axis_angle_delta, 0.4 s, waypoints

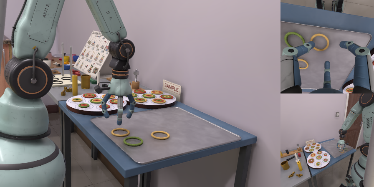R 276 -32 59, 0 1 -100, 51 86 1, 75, tips 0 -45 146, 40 23 147, -40 23 146. Base. Camera -294 -832 419, 62 74 -26, 78 -63 5

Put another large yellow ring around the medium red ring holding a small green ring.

position: -0.7 -2.6 -2.3; rotation: -0.16 0.05 -0.99 3.3; gripper: 7.6; thumb: 0.0 0.0 0.0; index: 0.0 0.0 -0.1; middle: 0.0 0.0 0.0
base: 0.0 0.0 0.0
